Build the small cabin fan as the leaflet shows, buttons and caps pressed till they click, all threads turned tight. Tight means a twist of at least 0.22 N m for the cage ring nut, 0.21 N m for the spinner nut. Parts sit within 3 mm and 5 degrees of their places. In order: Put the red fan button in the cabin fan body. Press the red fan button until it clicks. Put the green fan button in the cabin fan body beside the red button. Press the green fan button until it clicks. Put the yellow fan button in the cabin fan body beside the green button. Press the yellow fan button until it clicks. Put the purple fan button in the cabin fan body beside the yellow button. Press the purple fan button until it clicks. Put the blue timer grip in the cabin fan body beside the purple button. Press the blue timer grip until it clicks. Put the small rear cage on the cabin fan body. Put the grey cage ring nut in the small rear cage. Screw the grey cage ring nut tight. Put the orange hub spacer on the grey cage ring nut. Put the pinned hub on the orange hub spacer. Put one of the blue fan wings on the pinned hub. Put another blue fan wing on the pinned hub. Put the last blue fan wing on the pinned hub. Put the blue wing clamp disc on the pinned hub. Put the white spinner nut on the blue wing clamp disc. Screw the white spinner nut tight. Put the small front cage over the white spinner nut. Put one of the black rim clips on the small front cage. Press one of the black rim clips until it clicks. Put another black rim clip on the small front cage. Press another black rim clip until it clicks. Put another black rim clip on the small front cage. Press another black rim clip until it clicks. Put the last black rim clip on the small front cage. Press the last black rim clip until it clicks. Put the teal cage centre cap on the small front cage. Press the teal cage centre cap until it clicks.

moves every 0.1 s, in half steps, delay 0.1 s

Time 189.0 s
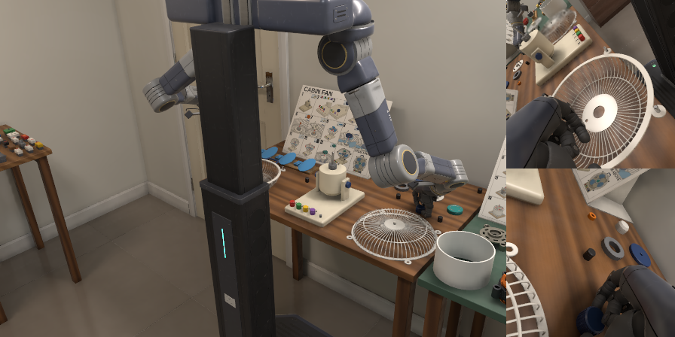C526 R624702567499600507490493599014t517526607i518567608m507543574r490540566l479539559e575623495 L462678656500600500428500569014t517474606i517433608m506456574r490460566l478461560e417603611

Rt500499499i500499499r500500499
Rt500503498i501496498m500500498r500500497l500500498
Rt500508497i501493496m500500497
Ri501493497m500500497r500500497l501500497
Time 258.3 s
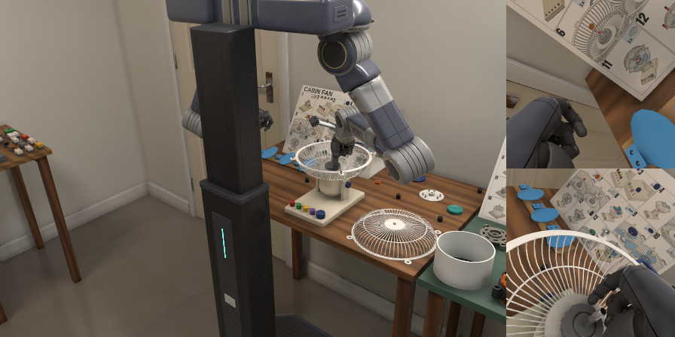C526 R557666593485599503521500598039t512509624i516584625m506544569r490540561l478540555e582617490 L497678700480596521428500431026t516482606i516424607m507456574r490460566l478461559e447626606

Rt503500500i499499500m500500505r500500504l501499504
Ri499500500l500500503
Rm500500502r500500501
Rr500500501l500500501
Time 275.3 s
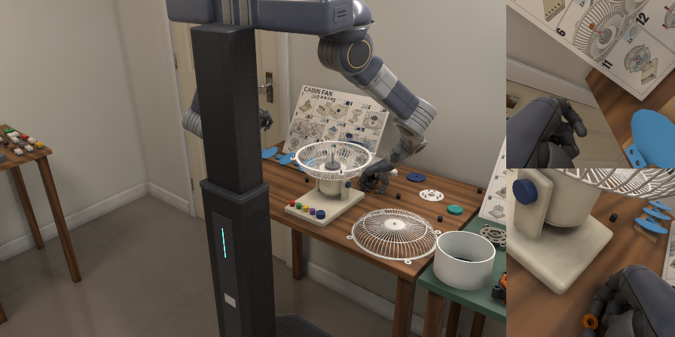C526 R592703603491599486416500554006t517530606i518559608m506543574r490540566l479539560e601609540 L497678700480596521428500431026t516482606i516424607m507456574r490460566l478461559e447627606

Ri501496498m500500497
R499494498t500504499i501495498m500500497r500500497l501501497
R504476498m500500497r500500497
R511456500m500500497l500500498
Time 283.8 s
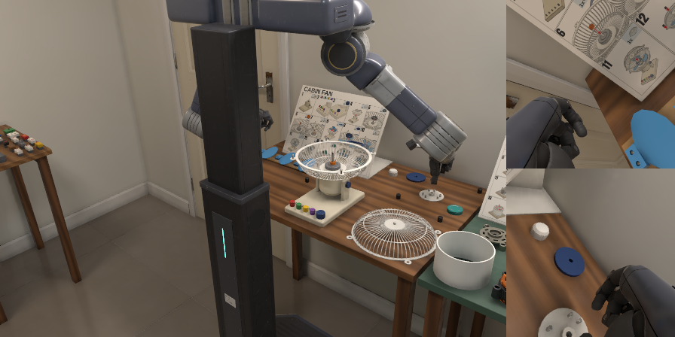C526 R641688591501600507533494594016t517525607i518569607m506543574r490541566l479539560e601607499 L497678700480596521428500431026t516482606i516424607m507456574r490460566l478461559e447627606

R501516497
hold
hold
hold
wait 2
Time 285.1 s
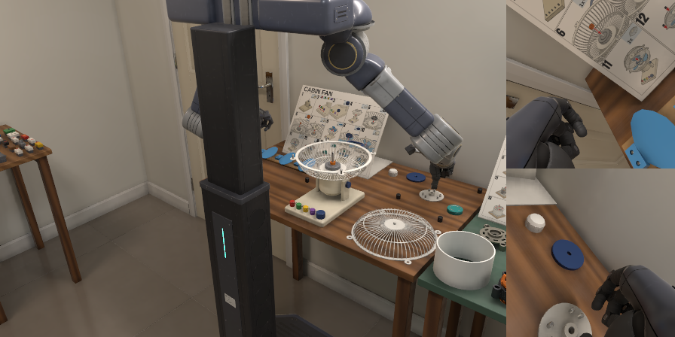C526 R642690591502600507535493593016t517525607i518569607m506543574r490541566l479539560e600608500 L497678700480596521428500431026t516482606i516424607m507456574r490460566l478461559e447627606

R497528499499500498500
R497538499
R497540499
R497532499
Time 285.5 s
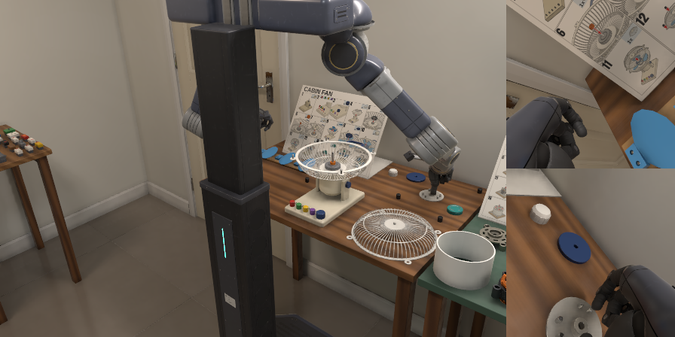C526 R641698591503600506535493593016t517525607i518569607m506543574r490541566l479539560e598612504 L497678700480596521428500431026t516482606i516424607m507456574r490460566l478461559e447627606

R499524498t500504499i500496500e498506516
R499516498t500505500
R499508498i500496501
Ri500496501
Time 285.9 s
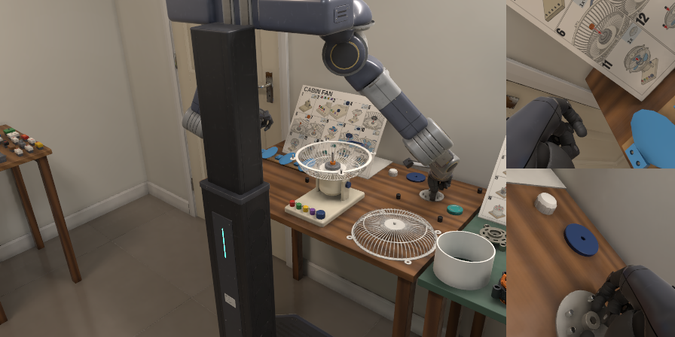C526 R641701591503600507535493593009t517530607i518565608m506543574r490541566l479539560e598613506 L497678700480596521428500431026t516482606i516424607m507456574r490460566l478461559e447626606

Ri500495500
Rt500502500i501495500
Rt500503500i500500499
Rt500500499i500498499
Rt501503498i501495498m500500498r500500499l500500498
Rt501506497i502491496m500500497r500500497l501500497
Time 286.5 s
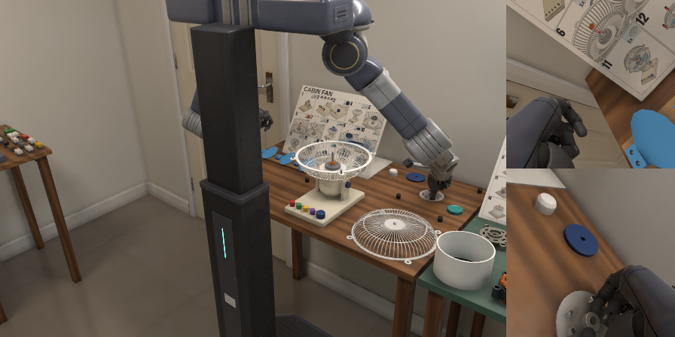C526 R641702591503600507535493593006t518531606i518561607m506543573r490541565l479539559e598613506 L497678700480596521428500431026t516482606i516424607m507456574r490460566l478461559e447627606

Rt501508497i502491496m500500497
R497498499t500509496i501491496m500500497r500500497l501501497
R501480497m500500497r500500497
R504454498t501509496m500500497l500500498
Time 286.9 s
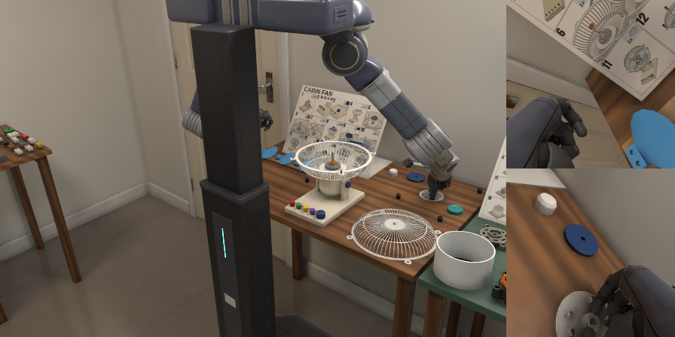C526 R642699591503600506535493593006t518531607i518561607m506543569r490541561l479540555e598612505 L497678700480596521428500431026t516482606i516424607m507456574r490460566l478461559e447627606

R501428497500498500500i502491496m500500497r500500497l500500498
R490410498e521460458
R470398500500496500500m500500497r500501497l500501498
R448394506
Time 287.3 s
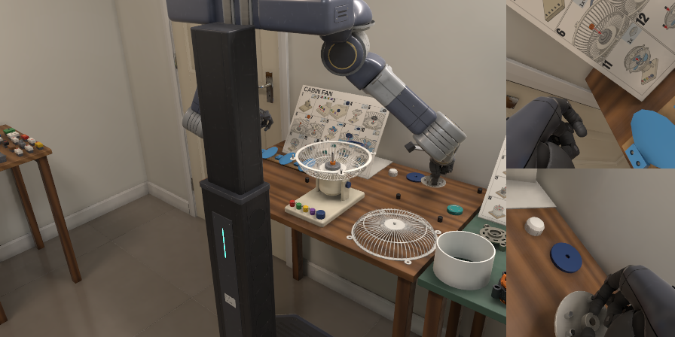C526 R639682591503600506533493594006t518531607i519561608m507544566r490541559l479540553e602605496 L497678700480596521428500431026t516482606i516424607m507456574r490460566l478461559e447626606

R429402507501496502500
R414412509m500501498r499501498l500501499
R403424512498496501500
R396434513
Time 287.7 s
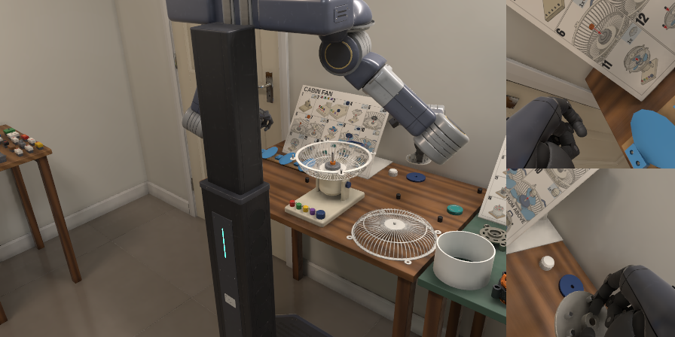C526 R622662593503600506531493595006t518531607i519561608m507544563r490542556l478541552e597605488 L497678700480596521428500431026t516482606i516424607m507456574r490460566l478461559e447626606

R392444513500496500500
R387450512e477524503
R384456510501496502500e479526512
R383462508e475530518
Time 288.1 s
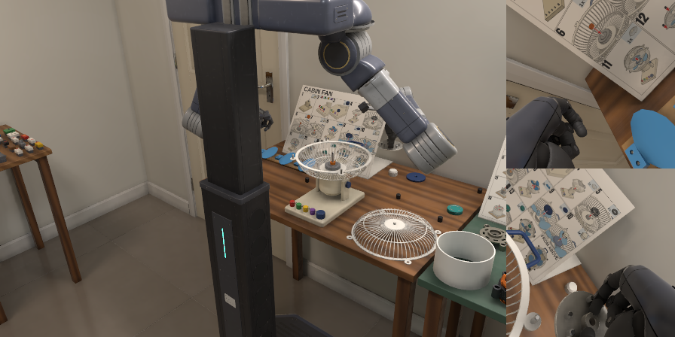C526 R597651595503600507529493595006t518531607i519561608m507545563r490542556l478541551e591611488 L497678700480596521428500431026t516482606i516424607m507456574r490460566l478461559e447627606

R382470506498496501500e472534525
R383478501e473532529
R390486498500496500500e476528526
R400494496
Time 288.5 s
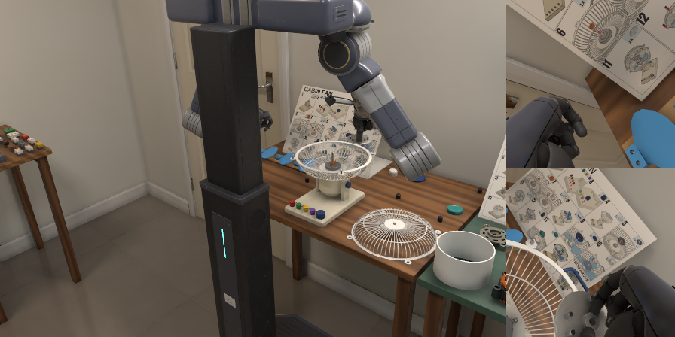C526 R572646595503600506527493596006t518531607i519561608m507545563r490542556l478541551e585617494 L497678700480596521428500431026t516482606i516424607m507456574r490460566l478461559e447626606

R416504493
R432514490
R457522491499498503500
R477524493
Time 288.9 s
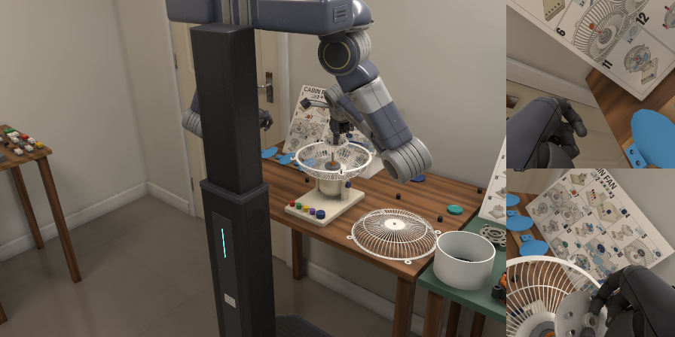C526 R557648594502600506526493596006t518531607i519561608m507545563r490542556l478541551e583620497 L497678700480596521428500431026t516482606i516424607m507456574r490460566l478461559e447626606

R491516495500498500500
hold
hold
R499500498
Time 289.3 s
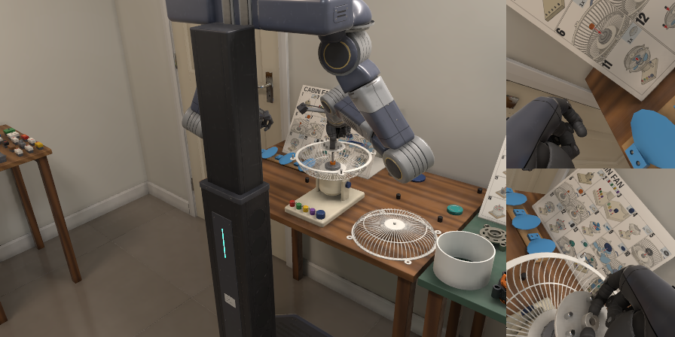C526 R556650594502600506525493597006t518531607i519561608m507545563r490542556l478541551e584619496 L497678700480596521428500431026t516482606i516424607m507456574r490460566l478461559e447626606

R499502498
R496510495499504498500
R494518492499506498500e506498504
R498518495e515494504
R502514499e516492506
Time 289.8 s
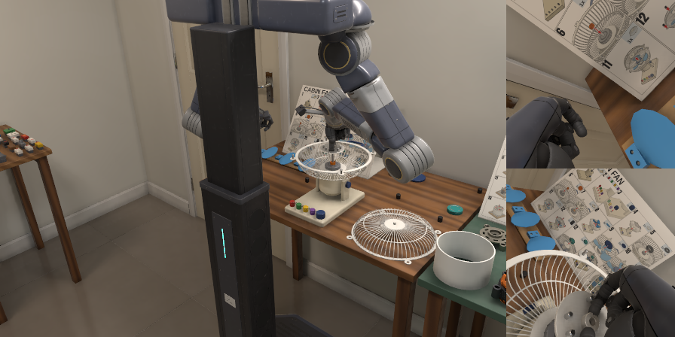C526 R556653593503600506528494596006t518531607i519561608m507545563r490542556l478541551e586619497 L497678700480596521428500431026t516482606i516424607m507456574r490460566l478461559e447627606

R505508502t502510494r500501499l500501499e509494505
R505508502
R502510499
R498510496
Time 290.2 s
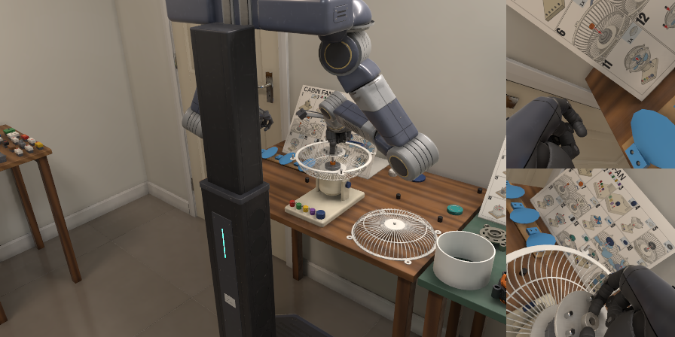C526 R557655593503600506528494596006t518532606i519561608m507545563r490543555l478542551e587618497 L497678700480596521428500431026t516482606i516424607m507456574r490460566l478461559e447626606

hold
hold
hold
hold
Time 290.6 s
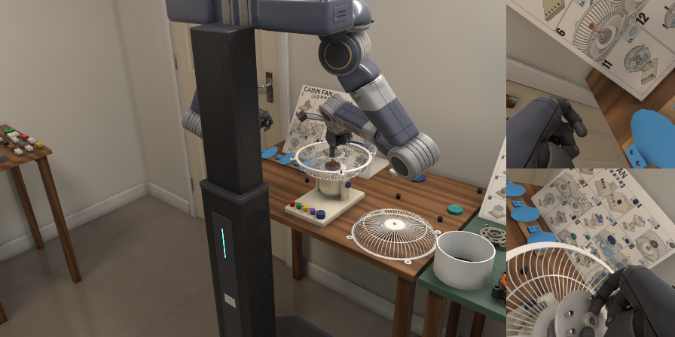C526 R557657593503600506528494596006t519532606i519561608m507545563r490543555l478542550e587618497 L497678700480596521428500431026t516482606i516424607m507456574r490460566l478461559e447626606

R499506498
R499514498
R499518498
R499518498
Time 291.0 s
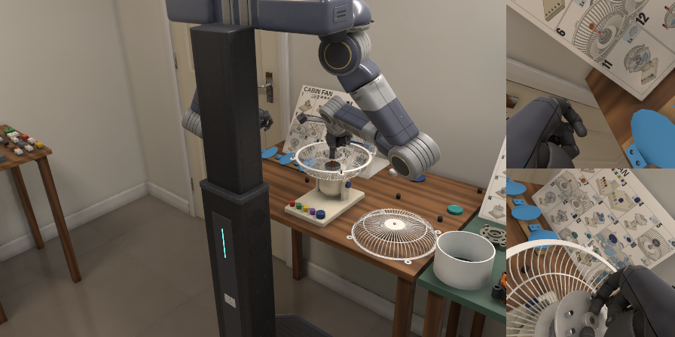C526 R557659593503600506528494596006t519532607i519561608m507545563r490543555l478542550e587617497 L497678700480596521428500431026t516482606i516424607m507456574r490460566l478461559e447626606

R499518498
R499516498
R499512498
R499510498t500507496i500493497
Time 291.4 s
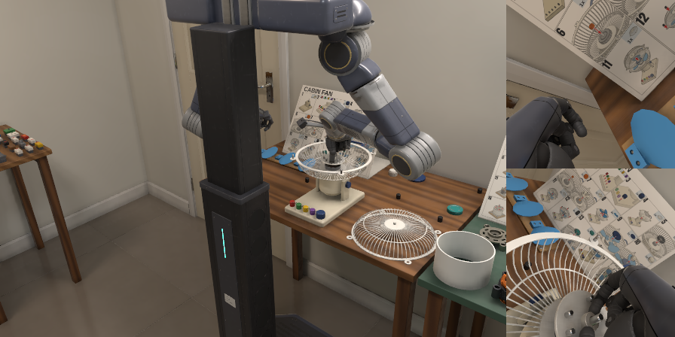C526 R557663593503600506528494596006t519532606i519561608m507545563r490543555l478542550e588617496 L497678700480596521428500431026t516482606i516424607m507456574r490460566l478461559e447626606

Rt500502499i500498499
Rt500499500i500501500
Rt500497500i501502500
Rt500496501i500503500
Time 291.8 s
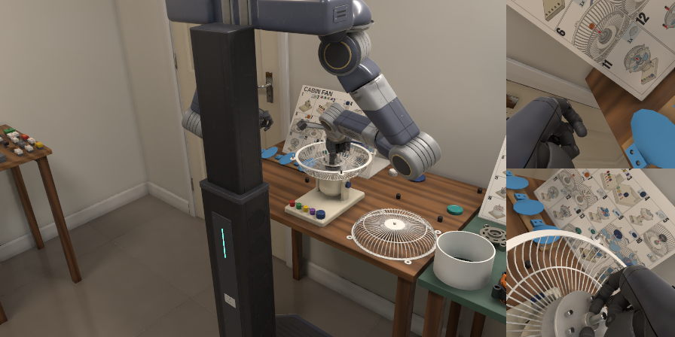C526 R557664593503600506528494596008t519530607i518563608m507545563r490543555l478542550e588617496 L497678700480596521428500431026t516482606i516424607m507456574r490460566l478461559e447626606

Rt500495500i500504500
Rt499496500i499506500m500499505r500498504l500498503
Ri499506499m500500506r500499503l501497504
Rt499499500m500500506r500498507l500499504
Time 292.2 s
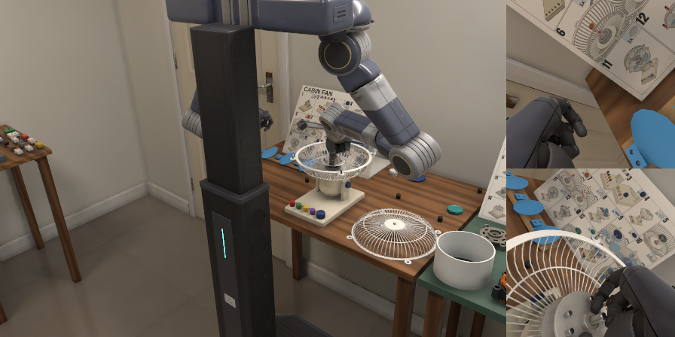C526 R557664593503600506528494596016t518525607i518568608m507544567r490541558l478540553e588617496 L497678700480596521428500431026t516482606i516424607m507456574r490460566l478461559e447626606

Ri498503500m500500506r500499504l501498504
Rm500499505
Rt500502499i499500500r500500504l501499504
Rt500505498i501497499m499500500r500500502l500501502
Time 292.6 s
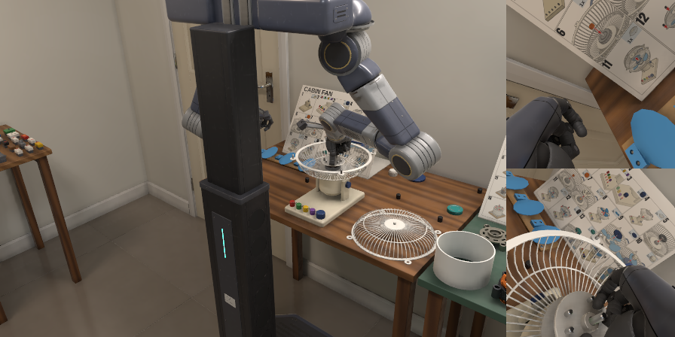C526 R557664593503600506528494596016t518525606i517570607m506543573r490540563l479538557e588617496 L497678700480596521428500431026t516482606i516424607m507456574r490460566l478461559e447626606

Rt500507498i501494498m500500497r500501499l500501499
Rt500507498i501493498r500500497l501501497
Rm500500497r500500497
Rt499494502i499503502m500500503r500500502l500499502
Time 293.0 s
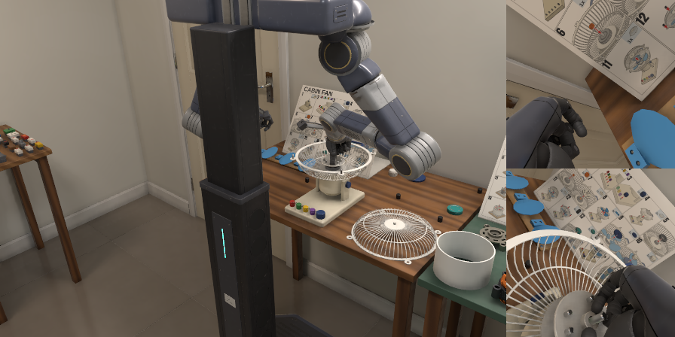C526 R557664593503600506528494596007t517531605i518563605m506543570r490540562l479540556e588617496 L497678700480596521428500431026t516482606i516424607m507456574r490460566l478461559e447626606

Rt500493502m500500502l500499503
R500496500t500493502i499504502m500500502r500501503
R499484498t500498500m500500502r500500502l500500502
R497468497
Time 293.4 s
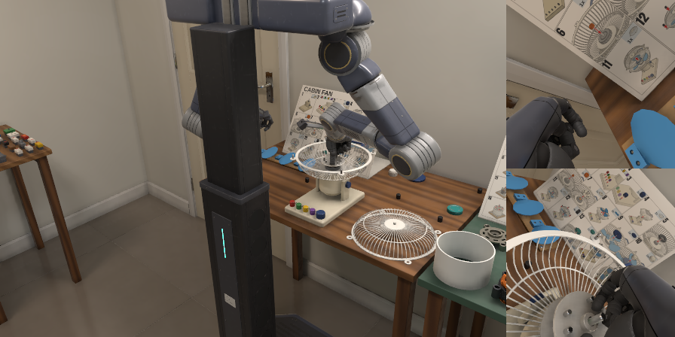C526 R557662593503600506528493596016t517525607i517568608m506543573r490541565l479539559e588617496 L497678700480596521428500431026t516482606i516424607m507456574r490460566l478461559e447626606

R498458496t500501500
R499452498
R499456498
R499464498
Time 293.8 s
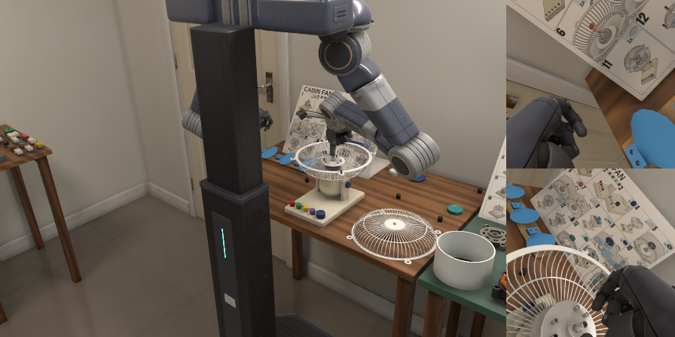C526 R557653593503600506528494596015t517525607i517568608m506543574r490541566l478539560e587618498 L497678700480596521428500431026t516482606i516424607m507456574r490460566l478461559e447626606

R499480498e488508503
Re489506500
hold
hold
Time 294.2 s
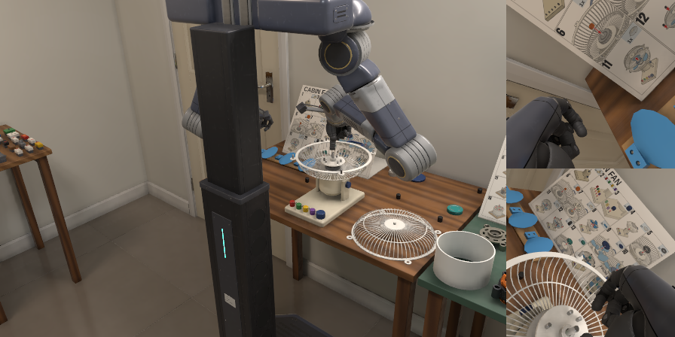C526 R557650593503600506528494596015t517525607i517568608m506543574r490541566l478539560e586619498 L497678700480596521428500431026t516482606i516424607m507456574r490460566l478461559e447627606

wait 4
Rt500500501i500501502
Rt500494508i498509510
Rt502481516i498522516
Rt499470515i498530513
Rt500472508i500523506
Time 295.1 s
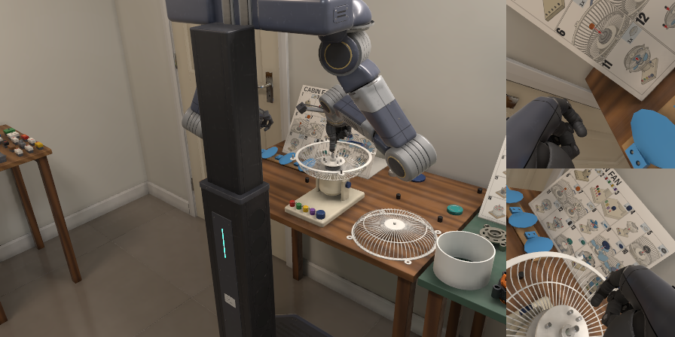C526 R557650593503600506528494596045t518507623i514591624m506543574r490541566l478539560e586619498 L497678700480596521428500431026t516482606i516424607m507456574r490460566l478461559e447627606

Rt498482501
Rt498493499i501506499
Rt498496499
hold
hold
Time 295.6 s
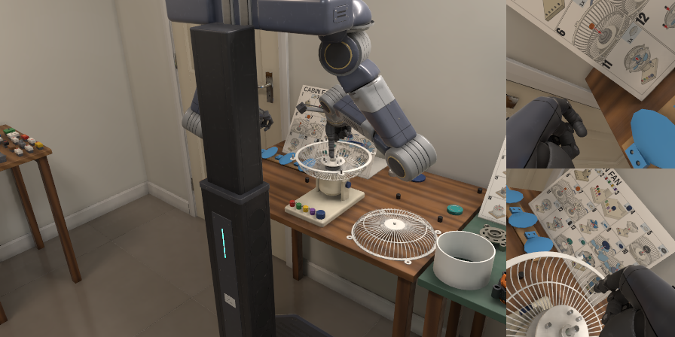C526 R557650593503600506528494596071t515488623i515604624m506543574r490541566l478539560e586619498 L497678700480596521428500431026t516482606i516424607m507456574r490460566l478461559e447627606

hold
R507486497502494499500t500508501i500492501
R517472495504486498500t500512501i500488501
R536468488506476499500t500508501i500495500
R555470480506466499500t500506500
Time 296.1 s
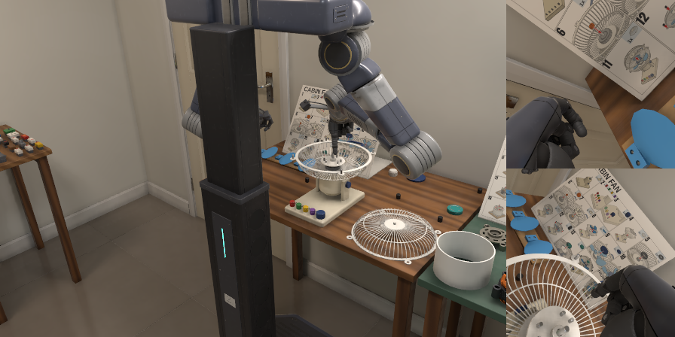C526 R561646593503600509517491598055t515498624i515593626m506543574r490541566l478539560e591613494 L497678700480596521428500431026t516482606i516424607m507456574r490460566l478461559e447627606

R564466472509460500500t500501500i500501499e555400426
R565462465509460500500t500507501i500495501m500500499l501500499e537392420
R553464466509464500500t500501500i500498500m500501500l501500500e536388438
R538468472508472503500t500507501i500493501m500500499r500500499l500500499e539384465
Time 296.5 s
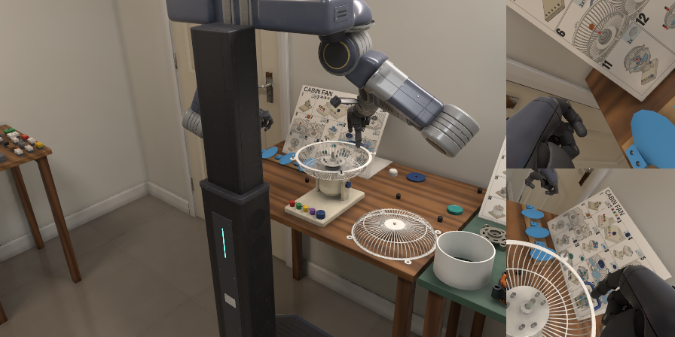C526 R574638587500599515488485598050t515502625i515592626m506543574r490541566l479539559e602590479 L497678700480596521428500431026t516482606i516424607m507456574r490460566l478461559e447626606

R530472478506478504500t500511500i500489501m500500497r500500497l500500498e538382483
R528474479503478503500t500498500i500501500m500500501r500500501l500501500e535380495
R528474479503480501500m500500501l500500501e521398497
R532470477504480500500t500493499m500500502r500500502e495442483
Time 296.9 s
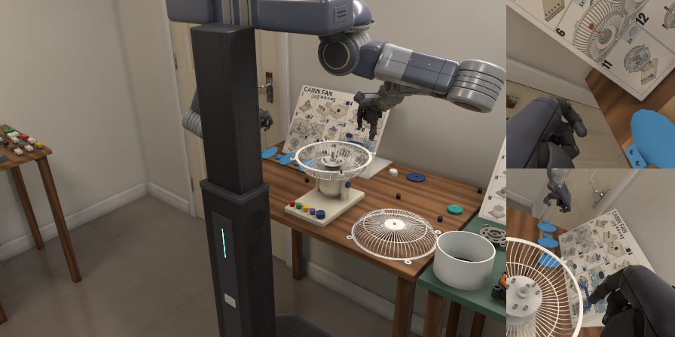C526 R581632582496598518473482594048t515504625i515590626m506543574r490540566l479539559e609565476 L497678700480596521428500431026t516482606i516424607m507456574r490460566l478461559e447627606

R533466475505478502500e470502467
R530462474506474504500e464534463
R530458474506472504500e472536477
R537450470506468504500e482534488
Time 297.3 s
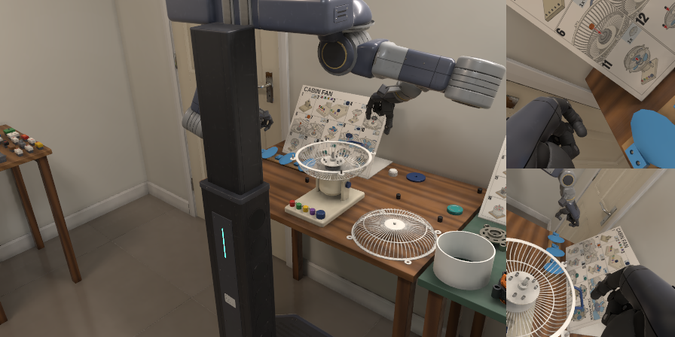C526 R589624577491597521456477587051t515502624i515592626m506543574r490540566l478539560e603568469 L497678700480596521428500431026t516482606i516424607m507456574r490460566l478461559e447626606

R543444468507466506500
R540446472505468507500
R533456477504474505500
R527476482503480501500
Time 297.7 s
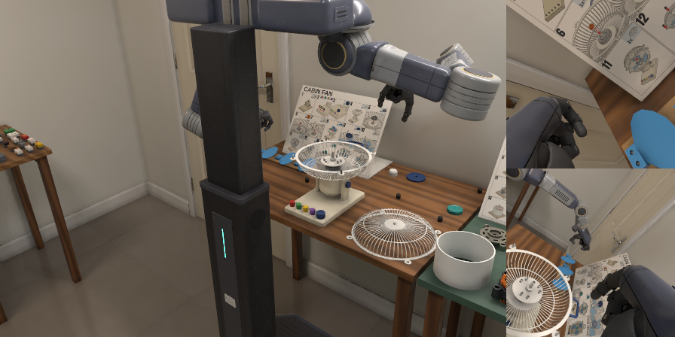C526 R598613571482596522439471574051t515502624i515592626m506543574r490540566l478539560e602571470 L497678700480596521428500431026t516482606i516424607m507456574r490460566l478461559e447627606

R519494487501486502500
R508500494
R502500499500498500500
hold
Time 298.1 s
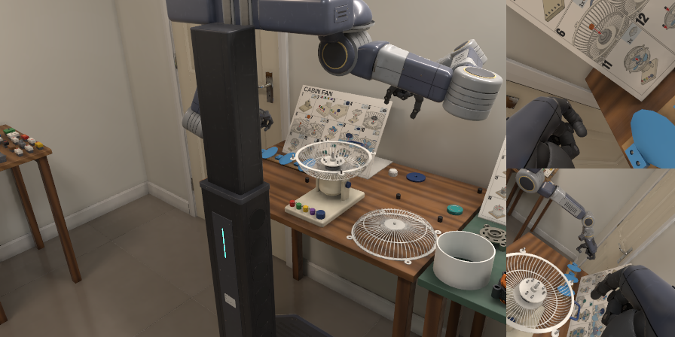C526 R601612570480595522434470569051t515502624i515592626m506543574r490540566l478539560e604572472 L497678700480596521428500431026t516482606i516424607m507456574r490460566l478461559e447627606

hold
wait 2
R497500497
hold
hold
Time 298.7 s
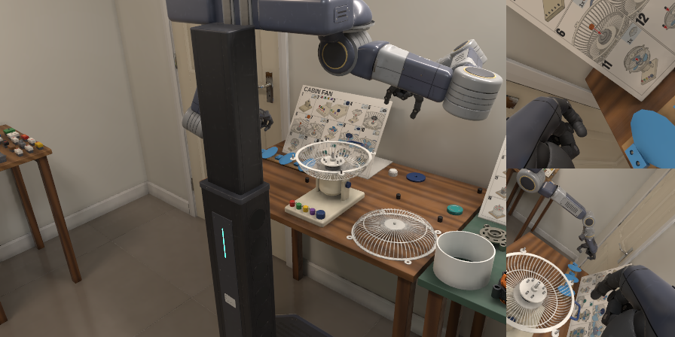C526 R601612570480596522434471569051t515502624i515592626m506543574r490540566l478539560e604572472 L497678700480596521428500431026t516482606i516424607m507456574r490460566l478461559e447627606

hold
R497504499 L497504499
R497516499e503510503 L497518499e499516503
R497532499e505526502 L497534499e499534503
R498540501e503540503 L499542498e499542503
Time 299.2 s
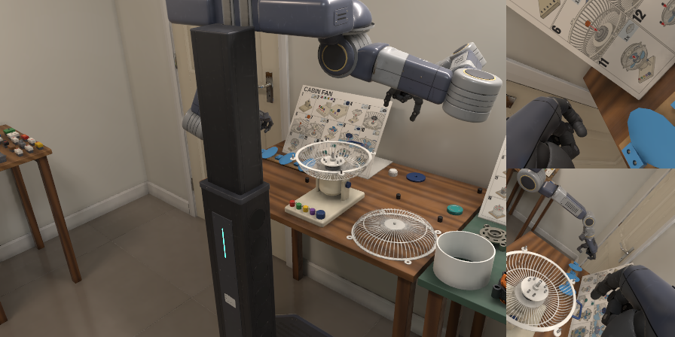C526 R600616570480596521434471569051t515502624i515592626m506543574r490540566l478539560e604575472 L497682700480596521428500431026t516482606i516424607m507456574r490460566l478461559e447630606

R498540501e501542502 L500540500e501542502
R497532499e503536501 L498532501e501538502
R497518497e503520501 L497516499e498522501
Re501506502
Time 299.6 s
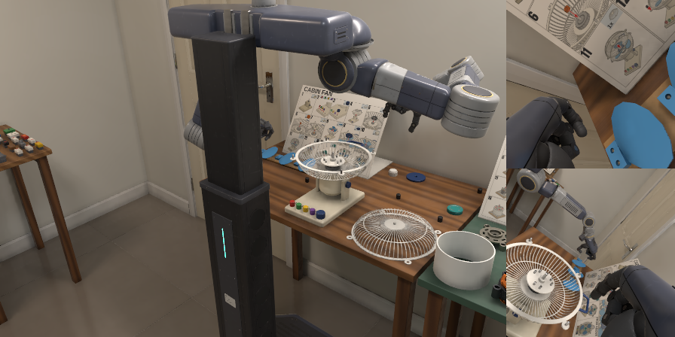C526 R600623570480596521434471569051t515502624i515592626m506543574r490540566l478539560e604582472 L497689700480596521428500431026t516482606i516424607m507456574r490460566l478461559e447638607

hold
hold
hold
L500516500500498500500
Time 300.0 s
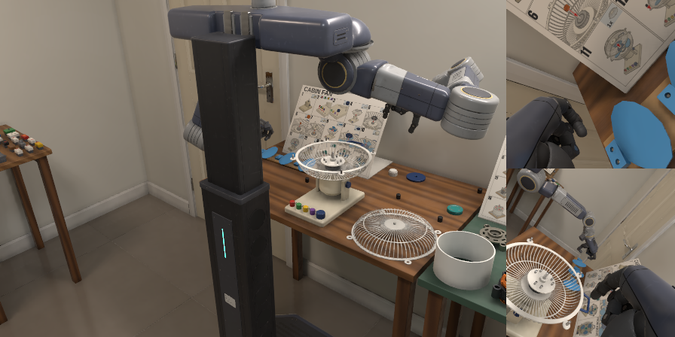C526 R600623570480596521434471569051t515502624i515592626m506543574r490540566l478539560e604582472 L497689700480596521428500431026t516482606i516424607m507456574r490460566l478461559e447637607

L502530499500496500500
L501536497500496500500
L499538498500496500500
L499532498
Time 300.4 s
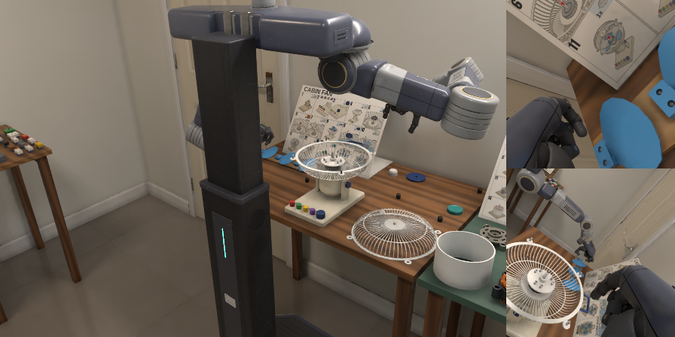C526 R600623570480596522434471569051t515502624i515592626m506543574r490540566l478539560e604582472 L497696700479596520430500429026t516482606i516424607m507456574r490460566l478461559e449638606

L498524501t501497500i501504500
L498516501t501496500i501505500
L497508499
L499502498t500497500i500505500
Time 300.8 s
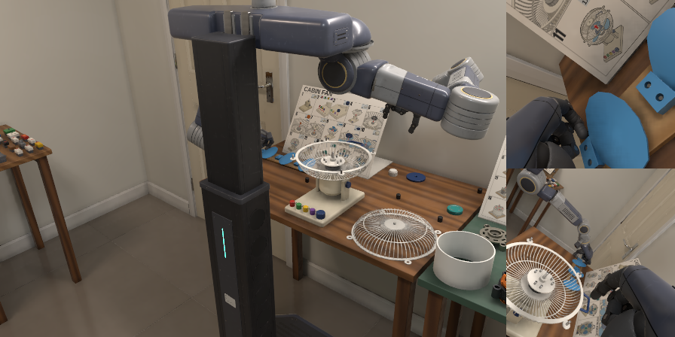C526 R600623570480596522434471569051t515502624i515592626m506543574r490540566l478539560e604582471 L497700700479596520430500429021t517478606i517428607m507456574r490460566l478461559e449639607

R499498498 Li500505500
Li500505500
Lt500500499i500501500
Lt501496499i501504499m500500498r500500498l501500499
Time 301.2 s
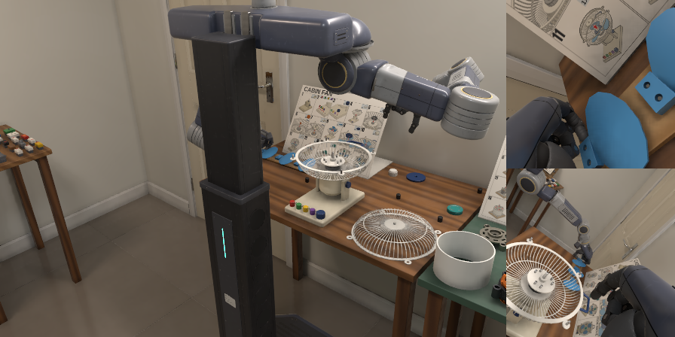C526 R601623570480596522434471569051t515502624i515592626m506543574r490540566l478539560e604582472 L497700700479596520430500429019t516478606i517432608m507456574r490460566l478461559e450639606

Lt501492498i501507497m500500497r500500497l501500497
Lt501491498i502508497m500500497
Lt501490497i502510496m500500497r500500497l501500497
L499498498t500493498i501508497m500500497r500500497
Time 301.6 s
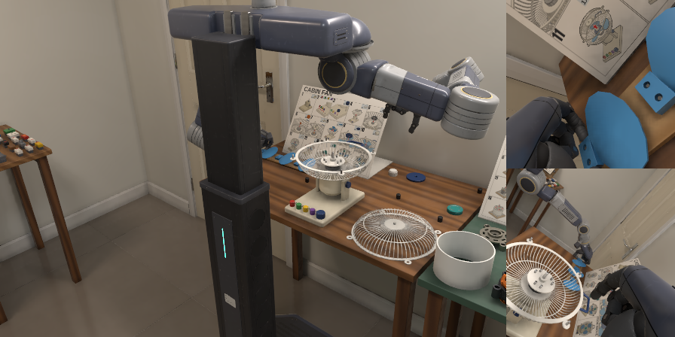C526 R600623570480596522434471569051t515502624i515592626m506543574r490540566l478539560e604582472 L497700700479596520430500429017t517476606i518432607m507456570r490460563l479461556e450639606

L501482493500506500500m500500497r500500497l500500498
L505462482500514500500t500494498i501507497m500500497r500500497l500500498
L514448463500526500500t500495498i501506498m500500497r500500497l500500498
L522442445500536500500t500496498m500500497l500499498
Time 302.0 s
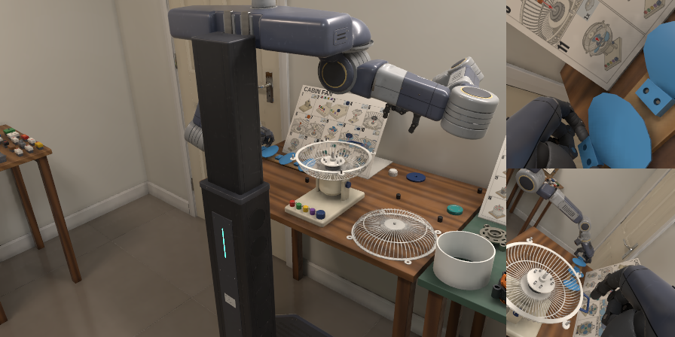C526 R601623570480596521434471569051t515502624i515592626m506543574r490540566l478539560e604582472 L499693696482596523422500437017t517476607i517431608m507456566r491460559l479461554e446637605

L528436429500544500500m500500497r499499498
L533436416500550500500t500495498m500499498l500499499
L537438410498552501500t500494498i501508497m500499498l500499499
L538440407498552501500t500493498i501509497r500499499l500499499
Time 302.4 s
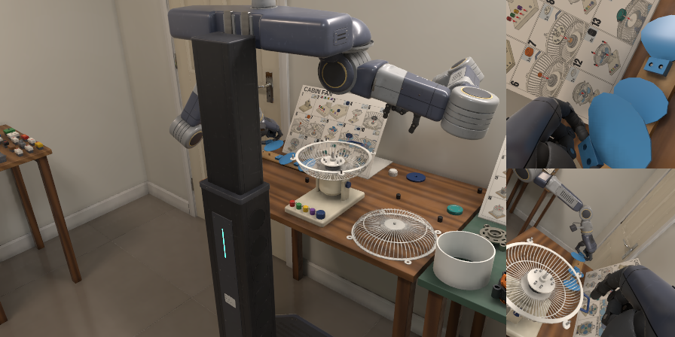C526 R600623570480596522434471569051t515502624i515592626m506543574r490540566l478539560e604582472 L507680679490595528405500468017t517476606i517431608m507455563r490460558l479459552e433631603

L540444406497552499500t501492497i502510496
L541448405497552499500t501491497r500499499l500499499
L543450405500552500500r500499499
L542452403500552500500t500491497
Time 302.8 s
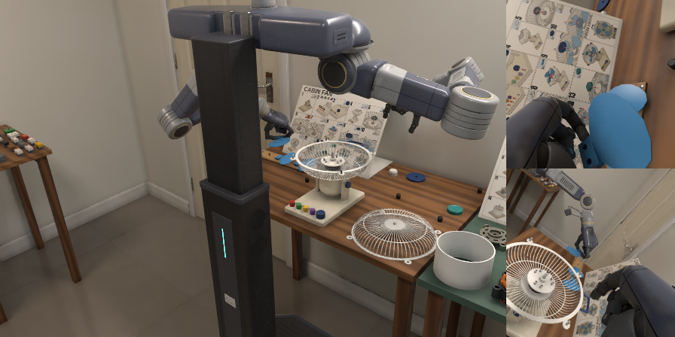C526 R600623570480596521434471569051t515502624i515592626m506543574r490540566l478539560e604582472 L517668659502595530400500507017t517476607i517432608m507455563r490458556l478458551e425624608

L542456403497552499500r500498499
L542460403497552499500
L542464403500552500500
L544466402500552500500t500492497i501509496
